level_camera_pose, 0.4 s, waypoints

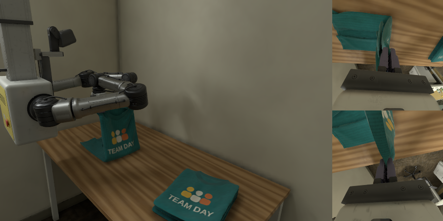R -359 383 1219, 6 100 -6, 68 -8 -73, 4. L -207 392 1358, 6 100 -6, 68 -8 -72, 4. Base. Camera 690, 1 29 96, 100 -3 0
R410596555506600494568492427004 L448598590506600494568492428004 B500500500

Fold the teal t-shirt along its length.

R403602563512599488567483428005 L441606597511599488568483428004
